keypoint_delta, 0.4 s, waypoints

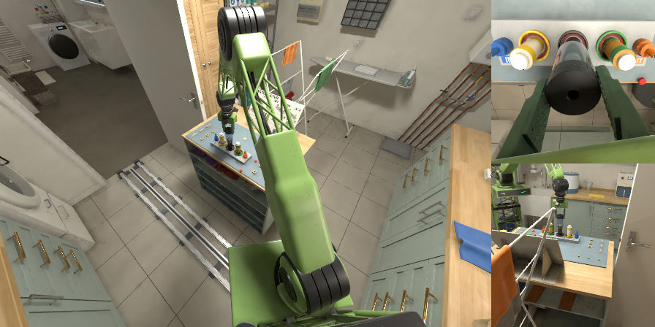R -111 729 886, 0 100 0, 91 0 -41, 50. Base. Head -8 50. Camera 1759, 0 77 64, 100 0 0

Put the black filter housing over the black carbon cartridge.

R500553500509501496491501504 B500500500 E501500
